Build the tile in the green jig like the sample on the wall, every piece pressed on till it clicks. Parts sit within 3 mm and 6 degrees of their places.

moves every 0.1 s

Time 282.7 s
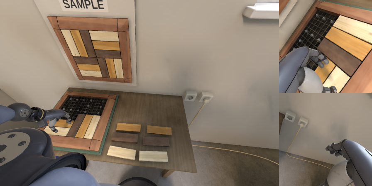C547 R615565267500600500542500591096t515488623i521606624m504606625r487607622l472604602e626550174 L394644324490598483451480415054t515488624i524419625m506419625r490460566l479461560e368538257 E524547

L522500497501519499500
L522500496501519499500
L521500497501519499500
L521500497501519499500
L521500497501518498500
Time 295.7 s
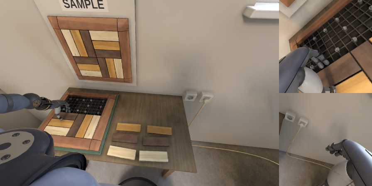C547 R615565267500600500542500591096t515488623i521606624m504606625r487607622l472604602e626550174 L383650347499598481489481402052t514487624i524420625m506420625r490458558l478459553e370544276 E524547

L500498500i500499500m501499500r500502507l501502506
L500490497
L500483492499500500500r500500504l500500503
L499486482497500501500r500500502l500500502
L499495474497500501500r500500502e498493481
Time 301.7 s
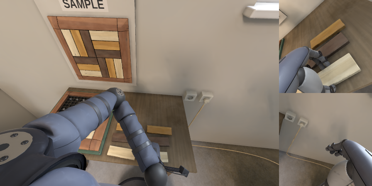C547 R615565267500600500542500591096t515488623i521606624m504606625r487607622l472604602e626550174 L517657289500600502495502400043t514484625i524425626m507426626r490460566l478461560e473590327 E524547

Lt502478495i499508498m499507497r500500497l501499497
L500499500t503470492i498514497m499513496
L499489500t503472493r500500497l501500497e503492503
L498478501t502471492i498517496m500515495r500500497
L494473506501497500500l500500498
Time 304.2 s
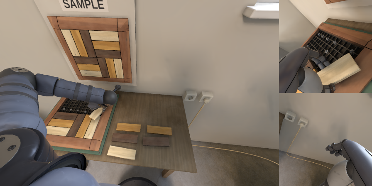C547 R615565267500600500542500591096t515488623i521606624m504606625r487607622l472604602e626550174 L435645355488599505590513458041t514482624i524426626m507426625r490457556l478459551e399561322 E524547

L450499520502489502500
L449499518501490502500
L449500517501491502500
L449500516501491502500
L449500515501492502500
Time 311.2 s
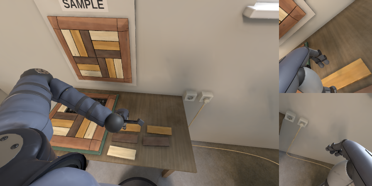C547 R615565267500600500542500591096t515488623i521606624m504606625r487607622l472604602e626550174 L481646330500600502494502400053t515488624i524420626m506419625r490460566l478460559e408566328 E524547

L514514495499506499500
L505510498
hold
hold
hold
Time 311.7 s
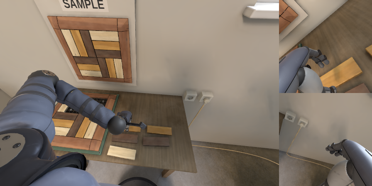C547 R615565267500600500542500591096t515488623i521606624m504606625r487607622l472604602e626550174 L484649329500600502490502400053t515488624i524420626m506419625r490460566l478460559e412569329 E524547

L499510500
L499519500501500500500e507507502
L499520500e508508502
L500514501
L499508500
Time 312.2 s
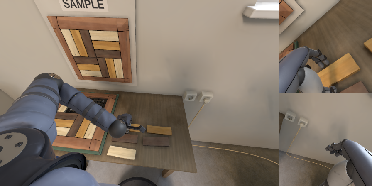C547 R615565267500600500542500591096t515488623i521606624m504606625r487607622l472604602e626550174 L483657329500600502490502400053t515487624i524420626m506419625r490460566l478460559e414572329 E524547

hold
hold
L500500499t500496500i500505500m500504500
Lt500488500i500513500m500512500
L501501500m500512500
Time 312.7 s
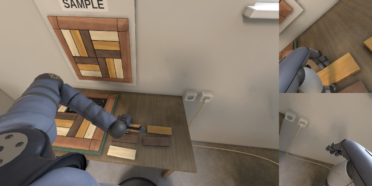C547 R615565267500600500542500591096t515488623i521606624m504606625r487607622l472604602e626550174 L483657329500600502490502400043t515484625i525426626m506425626r490460566l478460559e414572329 E524547

Lt500501500i499502500m500501500
Lt501489498i499505498m500503498r500500499
Lt502477495i498510497m500508497r500500497l501500498
L500498500t503469492i498515496m500512496
L499488500r500500497l501499497
L498477501500499500500t503470492i499517496m499514495r500500497
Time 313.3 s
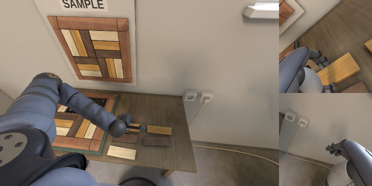C547 R615565267500600500542500591096t515488623i521606624m504606625r487607622l472604602e626550174 L483654329500600502491502400041t515482624i524426625m506426625r490460562l479460556e413571329 E524547

L491473504500496501500r500500497l500500498
L483474507501492500500r500500497l500500498
L472482511502487500500e478487489
L464491515502483500500m500513496r500499497l500499498e476489486
L460498517502481500500e476490485
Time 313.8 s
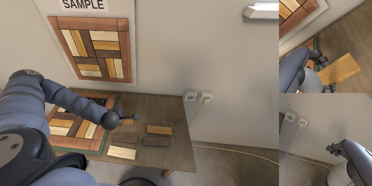C547 R615565267500600500542500591096t515488623i521606624m504606625r487607622l472604602e626550174 L470645335500600505513505401041t515482624i525427625m506426625r491460558l479459553e403565324 E524547

L459500517503481501500
L459500517503481501500r499499499l500499498
L459499517502481501500
L459499517502481501500
L459500516502481501500r500498499
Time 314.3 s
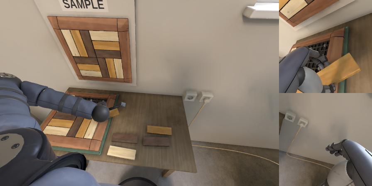C547 R615566267500600500542500591096t515488623i521606624m504606625r487607622l472604602e626550174 L448645345496600508546509412041t515482624i525427625m506426625r490458557l478458551e391561315 E524547

L460500517502482502500
L460500517502481502500
L460500517502481502500e492493492
L460500517502481502500
L460499518502481502500
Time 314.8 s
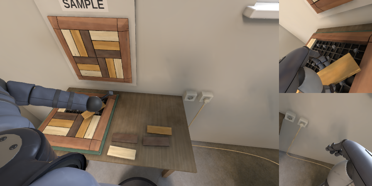C547 R615565267500600500542500591096t515488623i521606624m504606625r487607622l472604602e626550174 L426645354490599509573514434041t515482624i525427625m506426625r490457556l478458551e386558309 E524547

L459499517502481502500
L459500517502481502500
L460500517501482502500
L460499517501482503500
L460499517501481503500
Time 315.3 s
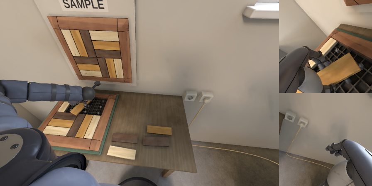C547 R615565267500600500542500591096t515488623i521606624m504606625r487607622l472604602e626550174 L404645363483598507591518463041t515482624i525427625m506426625r490457556l478458551e384558307 E524547

L461500517501481502500
L463500517501482502500e506499508
L470499514500486502500
L479499510500490502500
L489499504
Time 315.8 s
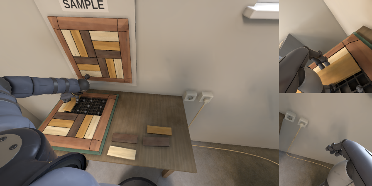C547 R615566267500600500542500591096t515488623i521606624m504606625r487607622l472604602e626550174 L388645371479598502597521488041t515482624i525427625m506426625r490457556l478458551e387558310 E524547

L497499501
hold
hold
L500505499501499500500
L499510498502498500500
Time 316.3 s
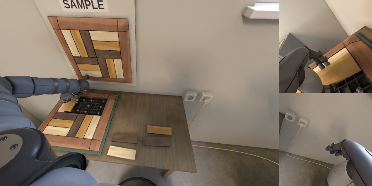C547 R615566267500600500542500591096t515488623i521606624m504606625r487607622l472604602e626550174 L387646370479598503597521489041t515482624i525427625m506426625r490457556l478458551e387558311 E524547

L499511498502498500500
L499509499
L500507500
L500505500t503477495i498512498m499510498
L501503500t501492499i499504499m500503499
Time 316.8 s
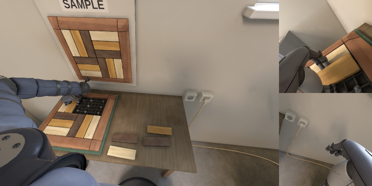C547 R615566267500600500542500591096t515488623i521606624m504606625r487607622l472604602e626550174 L387651370479598504597522491041t515482624i524426626m506426625r490457556l478458551e388560312 E524547

Lt500501500i500499500m500499500
Lt500502500i501498500m500498500
Lt500503500i500498500m500498500
Lt500504500i500497500m500497500
Lt500505500i499496500m500497500r500502503l501502502
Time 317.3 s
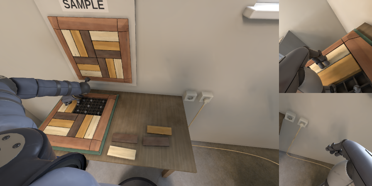C547 R615566267500600500542500591096t515488623i521606624m504606625r487607622l472604602e626550174 L387651370479598504597521491047t515485624i524422626m506422625r490457556l478458551e388560312 E524547

Lt500505500m500497500r500502506l500501502
Lr500501504l501502506
Lr500500502l500501504
L499499500r500500502
L497491501l500500502
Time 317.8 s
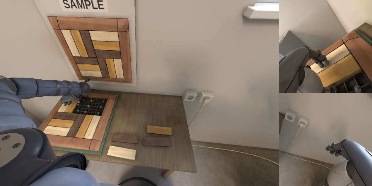C547 R615566267500600500542500591096t515488623i521606624m504606625r487607622l472604602e626550174 L387650370479598504597521491053t515488624i524420626m506420625r490459562l478460556e388560312 E524547

L492483501t500501500r500500502
L482486502499500500500t500499500r500500502l500500502
L475495503498500500500t500498500r500500502
L482506503r500500502
L493513502l501500501
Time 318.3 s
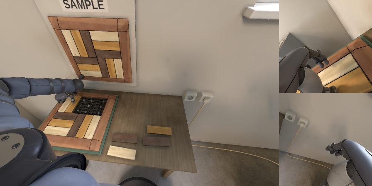C547 R615566267500600500542500591096t515488623i521606624m504606625r487607622l472604602e626550174 L379647372479598502597521491052t515487624i524420626m506420625r490459565l478460559e385559309 E524547

L500516500r500501501
L500517499r500501501
L498517499
Lt501505502
Lt501507502
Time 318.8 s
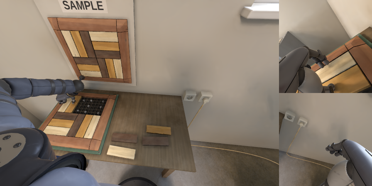C547 R615566267500600500542500591096t515488623i521606624m504606625r487607622l472604602e625550175 L379648373481598504598519491047t514482623i524420626m506420625r490460566l479461559e385560311 E524547

Lt502508502
L496514500t503509502
L496504500t503510502
L499494499498501503500t503511502
L515491497499505502500
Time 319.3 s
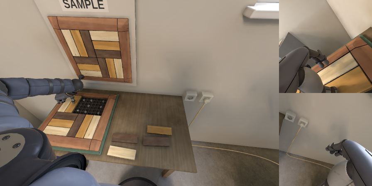C547 R615566267500600500542500591096t515488623i521606624m504606625r487607622l472604602e627550173 L380646371480598502597520489056t517491626i524420626m506420625r490460566l479460559e385558308 E524547

L534490492500510501500t500503500
L548492487500513499500t498496499
L553496485500515499500t498495499e502496504
L554500486499516498500
L554501487499517498500
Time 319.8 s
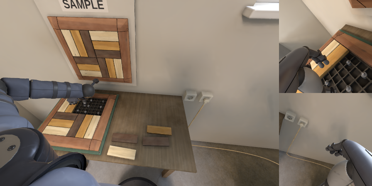C547 R615566267500600500542500591096t515488623i521606624m504606625r487607622l472604602e626550174 L406644364483598507591518464053t515488625i524420626m506420625r490460566l479460560e385557309 E524547

L554502486499517498500
L554501485499516498500
L555500483498516498500
L554500482498516498500e518505518
L553501482498516498500e520506519
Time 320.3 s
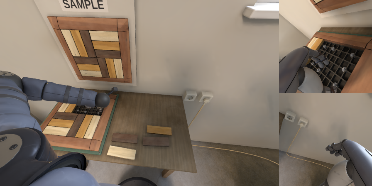C547 R615566267500600500542500591096t515488623i521606624m504606625r487607622l472604602e626550174 L435644355489599509577514437053t515488625i524420626m506420625r490460566l479460560e392560316 E524547

L552501481499516498500e521507519
L551500479499516498500e525509519
L551500477498516498500e528508520
L551501476498516499500
L551500475498516499500
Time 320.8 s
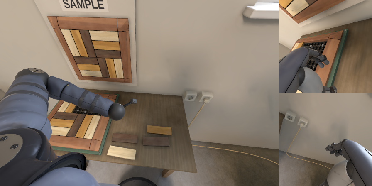C547 R615565267500600500542500591096t515488623i521606624m504606625r487607622l472604602e626550174 L463644343494599509555511417053t515488625i524420626m506420625r490460566l479460560e406565327 E524547

L550500474498515499500e537513518
L549500473498515499500e540512517
L548501472498515499500e543512515
L548501471498515499500e544513512
L548500470498515499500e546513509
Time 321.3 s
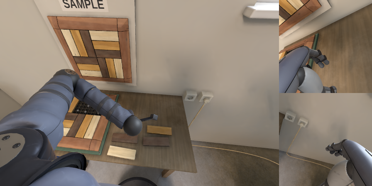C547 R615565267500600500542500591096t515488623i521606624m504606625r487607622l472604602e626550174 L490645327497600507530507405053t515488625i524420626m506420625r490460566l479460560e429572335 E524547

L548500470498515499500e547512506
L547500470498515499500e548511503
L547501470498515499500e548510500
L545503472498514500500e546510497
L540506475498512500500e540509495
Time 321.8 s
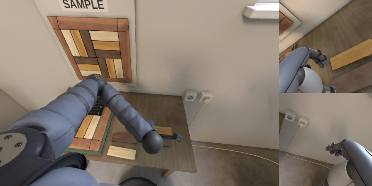C547 R615566267500600500542500591096t515488623i521606624m504606625r487607622l472604602e626550174 L515645311499600504503504400053t515488625i524420626m506420625r490460566l479460560e455578335 E524547

L527511483498508500500
L514515491499505500500
L505511497
hold
L500500500500500499500
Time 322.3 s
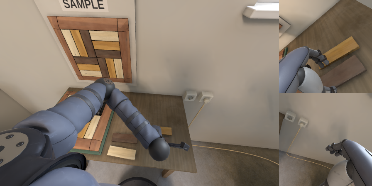C547 R615565267500600500542500591096t515488623i521606624m504606625r487607622l472604602e626550174 L521650308499600502497502400053t515488625i524420626m506420625r490460566l479460560e463582333 E524547

hold
L499501500
L499509500
L498518500
L499519500
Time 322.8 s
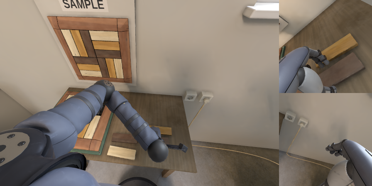C547 R615565267500600500542500591096t515488623i521606624m504606625r487607622l472604602e626550174 L520655308500600502497502400053t515488625i524420626m506420625r490460566l479460560e462584332 E524547

L499514501e500504498
L500507500e501501500
Le501500500
hold
Lt500496500i500505500m500504500
L500501500t500489500i500512500m500512500
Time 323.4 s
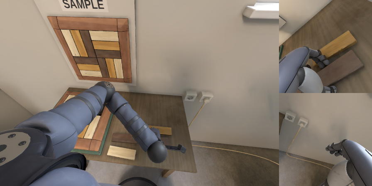C547 R615565267500600500542500591096t515488623i521606624m504606625r487607622l472604602e626550174 L520658308500600502497502400051t515487625i524421626m506420625r490460566l479460560e463585332 E524547

Lt500489500i500512500m500512500
Lt500501500i500501500m500502500
Lt501488497i499505498m500503498r500500499l500500499
Lt502476494i499510497m500508496r500500497l500500497
L499499500t503468491i498514496m499513495
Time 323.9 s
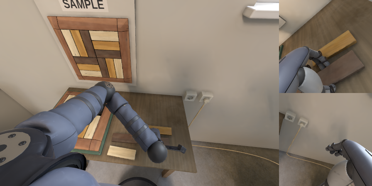C547 R615566267500600500542500591096t515488623i521606624m504606625r487607622l472604602e626550174 L520658308500600502497502400042t515483624i524426625m507426625r490460565l479460558e463585332 E524547

L499489500t502471493i498515497r500500497l501500497
L498478501500499500500t502471493i498516497m499514496r500500497
L493473503500497500500t502471492r500500497l501499498e494486507
L486474507500495500500r500500497l500500498e489485507
L473482513501490500500e476489507
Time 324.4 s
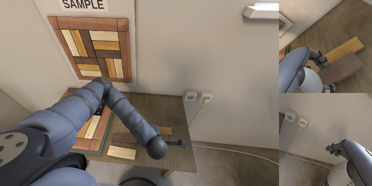C547 R615566267500600500542500591096t515488623i521606624m504606625r487607622l472604602e626550174 L517648309500600503501503400041t515482624i523426626m506426625r490460560l479460554e459580334 E524547

L460491519502486500500i499516496r500499497l500500498e463495504
L452497522502484500500e456495502
L451499522502483500500e455493500
L452500523502483501500r499499499l500499499e456493497
L453500522502483501500e456492494
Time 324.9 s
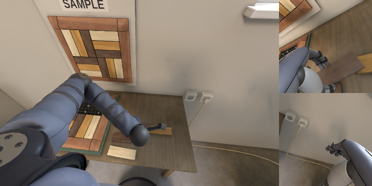C547 R615565267500600500542500591096t515488623i521606624m504606625r487607622l472604602e626550174 L493645321499600506529506405041t515482624i524427626m506426625r490459557l479460552e437576335 E524547

L452500522502483501500e456490492
L452500522502483501500r500499499l500499499e457490489
L452500523502483502500e459490487
L452500523502483502500e462487486
L453500523502483501500e463485485
